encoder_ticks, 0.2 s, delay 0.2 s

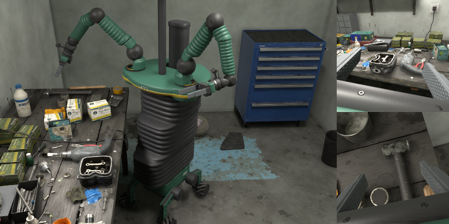R joints 47 37 -30 104 67 28 108, 286 -712 188, 31 -40 -86, -79 -62 0, 95. L joints 97 24 7 140 57 89 -1, 281 343 326, 85 -51 -13, -52 -81 -27, 110. Torso joints 697. Base. Camera 1529 1163 1048, -70 -52 -49, -60 80 0
2588,2470,1707,3227,2805,2363,3272,95,3152,2316,2131,3643,2699,3059,2041,110,697,0,0,2048

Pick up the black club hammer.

2584,2726,1634,2901,2676,2538,3527,65,3153,2317,2131,3642,2698,3060,2041,110,697,0,0,2048
